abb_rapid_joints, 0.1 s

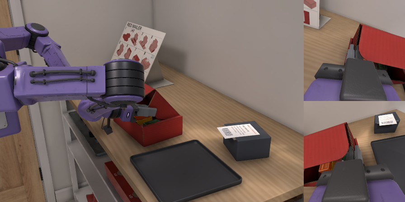R joints 94 35 56 122 -146 -103 155, 548 -116 119, 95 -7 -30, -10 -99 -6, 6. L joints 86 37 65 121 -151 -100 146, 552 97 123, 95 2 -30, 5 -100 7, 6. Torso joints 795. Base. Camera 26 -1025 596, 46 80 -39, 86 -51 -3
T_ROB_R: MoveAbsJ [93.5,34.6,55.8,121.7,-145.7,-103.3,154.7], vmax, fine, tool0;
T_ROB_R: g_MoveTo 6.2;
T_ROB_L: MoveAbsJ [85.7,36.8,64.6,120.6,-151.0,-100.2,146.0], vmax, fine, tool0;
T_ROB_L: g_MoveTo 6.2;
Set_torso [794.7];
Set_base [0.0,0.0,0.0];

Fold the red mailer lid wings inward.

T_ROB_R: MoveAbsJ [92.0,34.0,54.9,121.0,-148.4,-105.5,156.8], vmax, fine, tool0;
T_ROB_R: g_MoveTo 3.9;
T_ROB_L: MoveAbsJ [84.3,36.0,63.2,119.7,-154.6,-101.8,147.9], vmax, fine, tool0;
T_ROB_L: g_MoveTo 4.3;
